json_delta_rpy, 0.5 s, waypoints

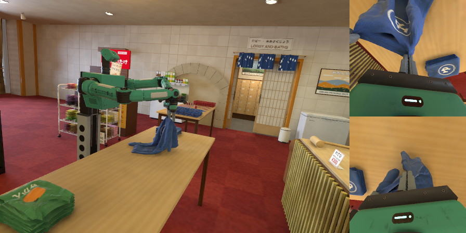R 748 -25 265, 8 7 -99, 23 -97 -4, 3. L 664 85 265, 9 7 -99, -80 61 -3, 3. Base. Camera 1246 -1415 593, -33 92 -20, 93 35 10

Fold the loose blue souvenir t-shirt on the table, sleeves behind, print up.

{"right": {"position": {"x": 7.1, "y": 5.1, "z": -8.8}, "rotation": {"roll": -0.2, "pitch": -0.2, "yaw": 0.0}}, "left": {"position": {"x": 8.2, "y": 6.0, "z": -9.2}, "rotation": {"roll": 0.0, "pitch": 0.0, "yaw": 0.1}, "grip": 0.02}, "base": {"forward": 0.1, "left": 0.1, "turn_left": 0.0}}
